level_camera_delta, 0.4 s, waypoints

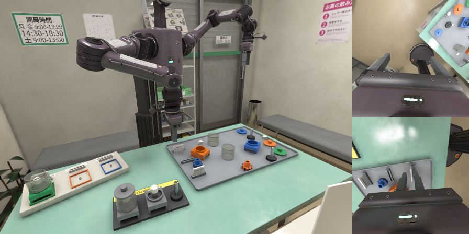R -26 364 700, 0 100 0, -30 0 95, 19. L 434 76 1105, 0 100 0, -53 0 -85, 110. Base. Camera 452, -2 35 94, 100 5 0

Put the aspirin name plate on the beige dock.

R518503508500500500500 L499500501500500500500 B500500500
